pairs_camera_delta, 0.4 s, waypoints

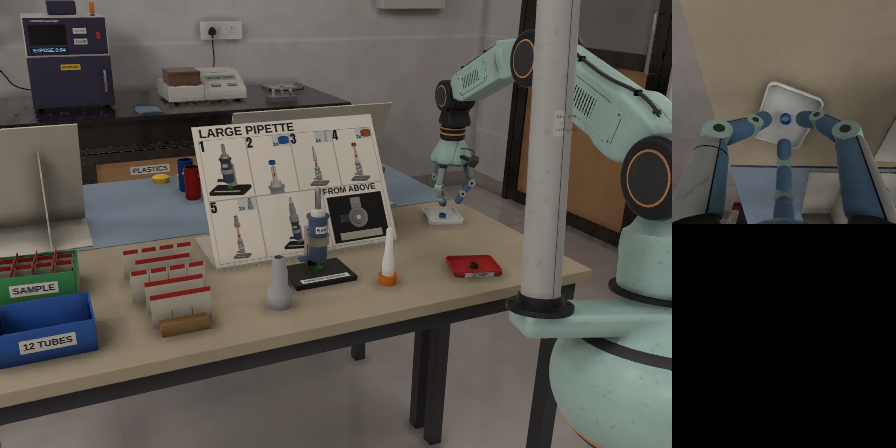R 275 -64 1620, -1 94 35, -100 -4 7, 33, tips 0 -25 147, 21 12 147, -22 13 147. Base. Camera 555, 1 -94 -35

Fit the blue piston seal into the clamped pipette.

position x=-8 y=+36 z=+24 rotation rx=+0.5 ry=-0.5 rz=-0.1 grip=-3 thumb thumb_x=+0 thumb_y=+1 thumb_z=+0 index index_x=-1 index_y=+0 index_z=-1 middle middle_x=+1 middle_y=-1 middle_z=+0 | base forward=+0 left=+0 turn_left=+0.0
